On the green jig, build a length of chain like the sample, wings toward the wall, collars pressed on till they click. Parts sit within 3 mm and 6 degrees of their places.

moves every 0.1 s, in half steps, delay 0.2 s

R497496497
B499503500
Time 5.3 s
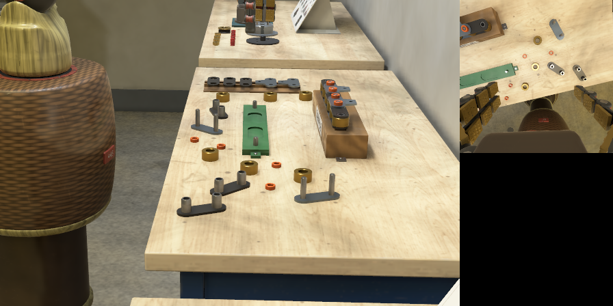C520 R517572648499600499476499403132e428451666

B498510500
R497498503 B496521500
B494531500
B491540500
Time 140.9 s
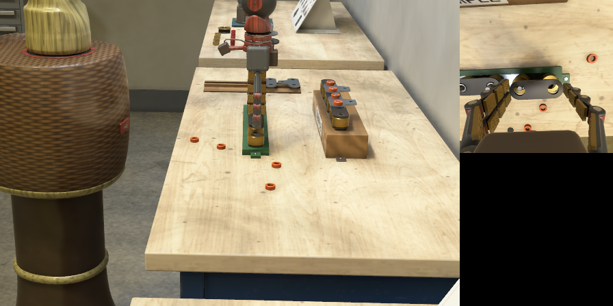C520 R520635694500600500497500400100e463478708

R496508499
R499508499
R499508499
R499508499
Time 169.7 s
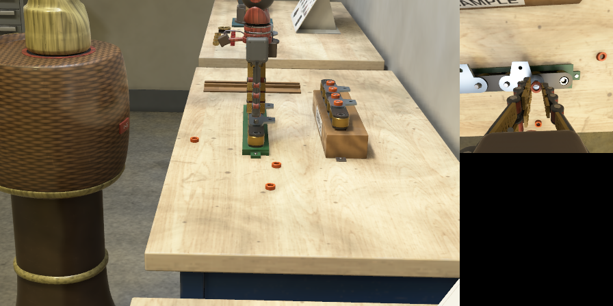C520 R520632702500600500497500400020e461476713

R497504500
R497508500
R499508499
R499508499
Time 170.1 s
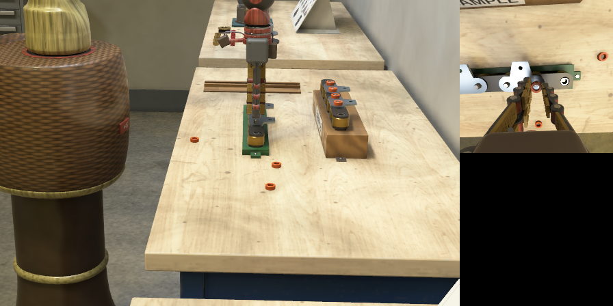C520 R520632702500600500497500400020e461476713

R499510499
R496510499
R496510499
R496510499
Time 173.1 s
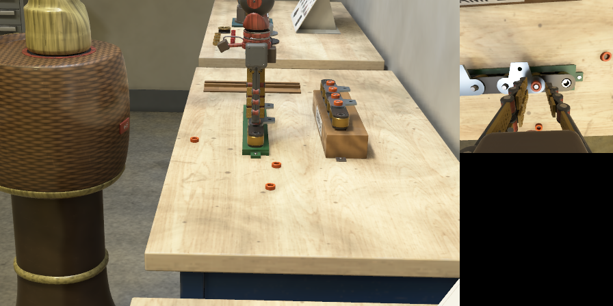C520 R519634702501600500497500400035e462478713

R395488499
R393496499
R397506498
R400520498
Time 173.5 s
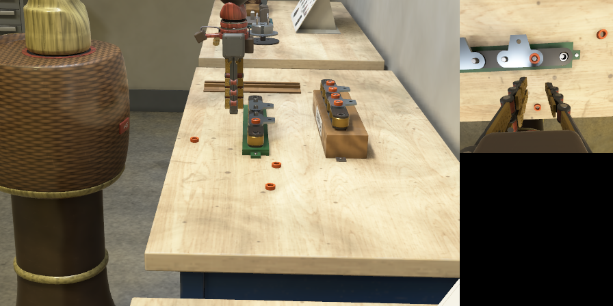C520 R503629702501600500497500400035e452470713

R415542497
R432560500
R459560498
R482548498499500501500
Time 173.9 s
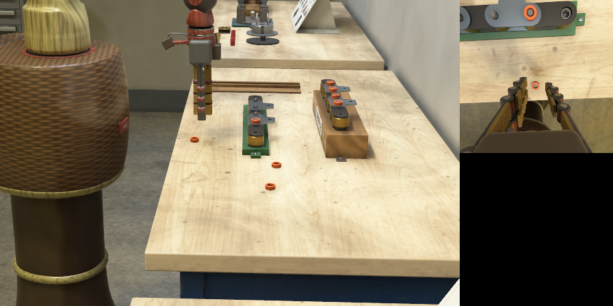C520 R485635702501600500497501400035e445468713

R493526499
hold
hold
hold
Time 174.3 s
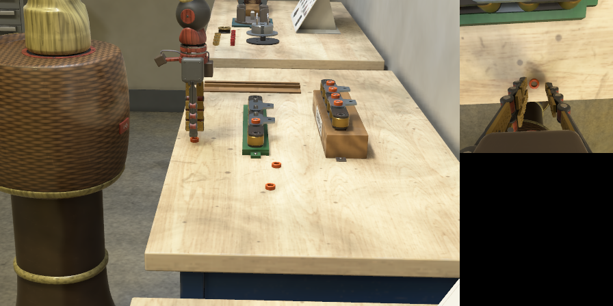C520 R482644702500600500497500400035e451475710

R499498499
R500494500
R501484504
R501486504
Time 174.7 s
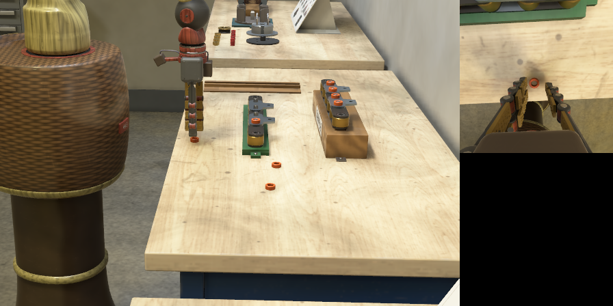C520 R481644702500600500497500400035e451475710

R500500503
R499510501
R500508500
hold
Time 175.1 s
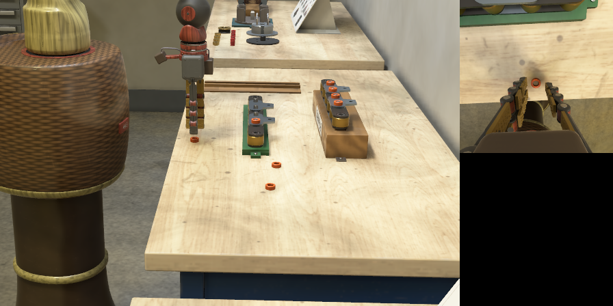C520 R482643703500600500497500400035e451474711

hold
hold
hold
R497508500e516508496
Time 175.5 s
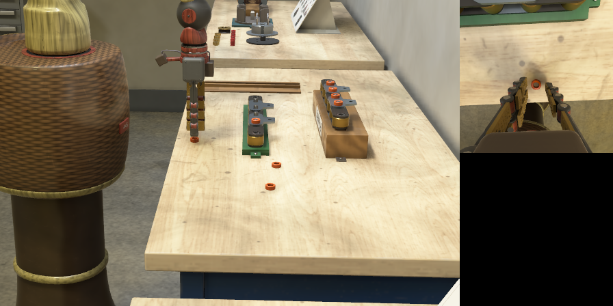C520 R482644703500600500497500400035e452475711

R497518500e524516493
R496522499e524520493
R496516499e517516494
R496508499e510510496
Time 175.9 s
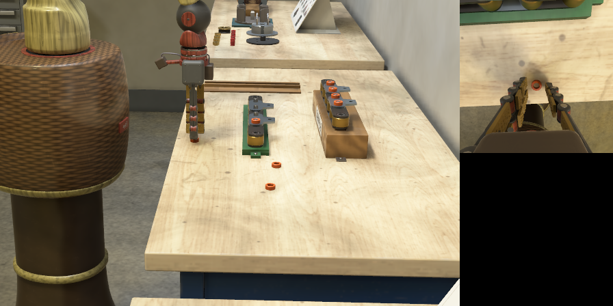C520 R482647703500600500497500400035e454476711

R497500500e506504500
Re504502499
R499496499500500500475
hold
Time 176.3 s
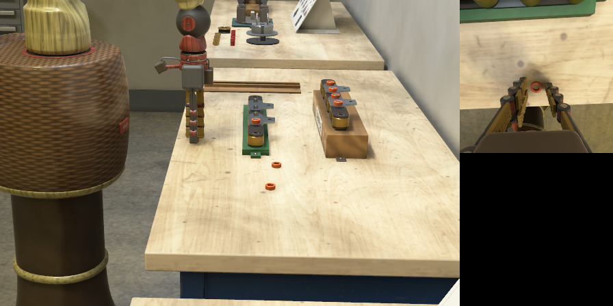C520 R482649703500600500497500400035e456478710

R499498499
hold
hold
hold
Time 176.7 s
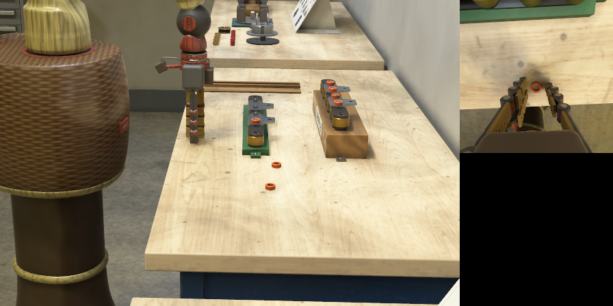C520 R482649703500600500497500400034e456478710

hold
hold
hold
hold
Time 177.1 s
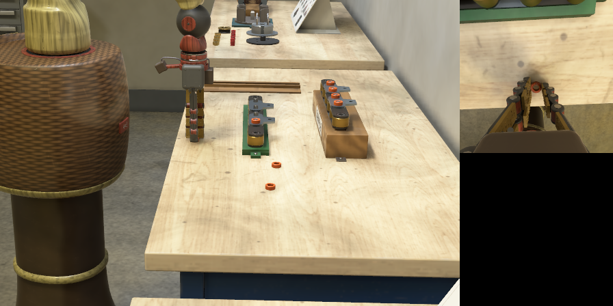C520 R482649703500600500497500400020e456478710

R497492500
R499470499
R503442500
R517416506
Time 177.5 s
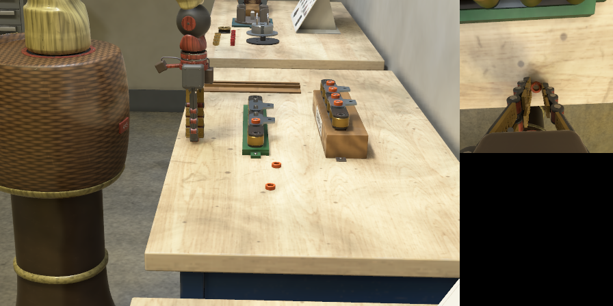C520 R482648703500600500497500400020e456478710

R534408514
R562420526
R586442533
R603468539
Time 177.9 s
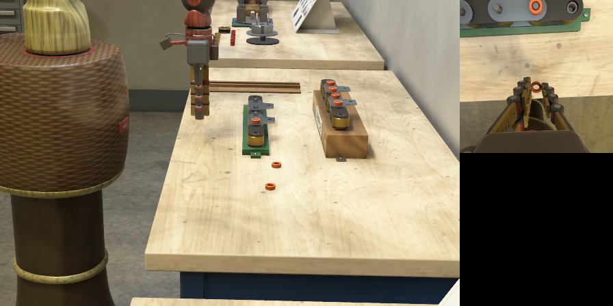C520 R486632705500600499497499400020e446468714

R607486540
R603500539
R595506536503500497500
R568516526
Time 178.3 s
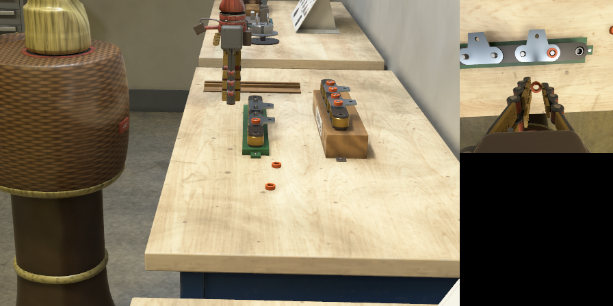C520 R507627713499600499497499400020e451468719

R541526516
R513520504
R503506500
hold
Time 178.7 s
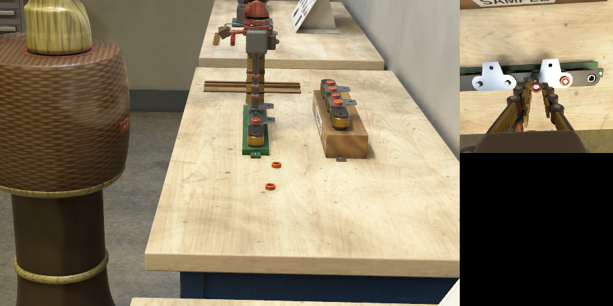C520 R520631718499600500497500400020e461474721

R496498499
hold
hold
hold
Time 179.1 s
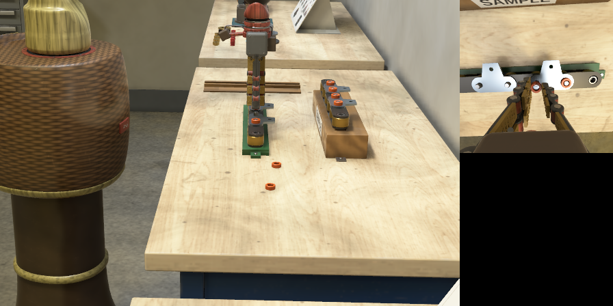C520 R520631718500600500497500400020e461475721

R499500499
R499504499
R499508499
R499508499
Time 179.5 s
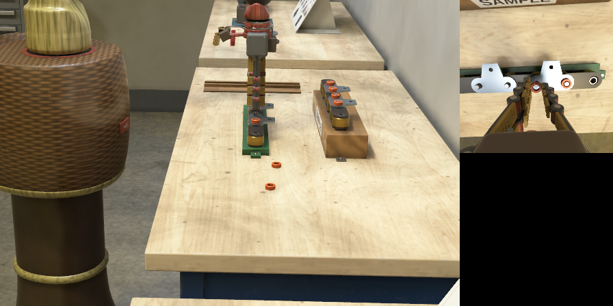C520 R520632718500600500497500400020e462475721

R497508497
R497508497
R497508497
R499510499
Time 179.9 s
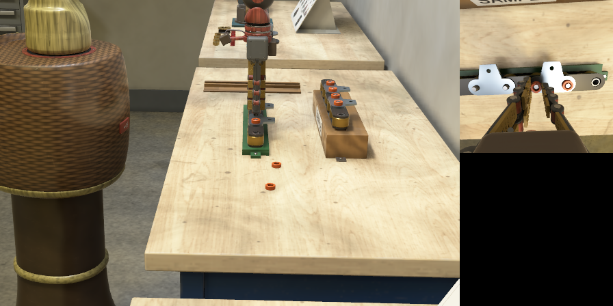C520 R520634717500600500497500400020e463476721

R499510499
R497514500
R497518500
R497524500
